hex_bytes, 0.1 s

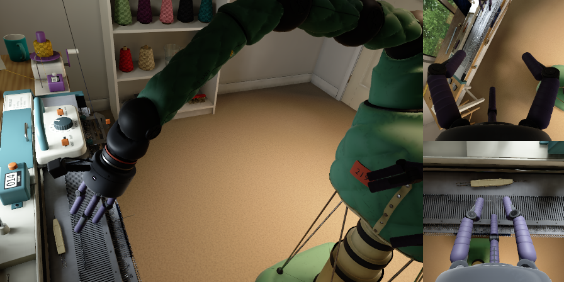R -201 511 391, -45 87 -22, -79 -27 54, 41. L 262 295 284, -79 60 15, 25 8 96, 102. Camera 1354, 7 60 80, 99 -11 0

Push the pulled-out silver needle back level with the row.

82681981980080080099C800800800800800800000
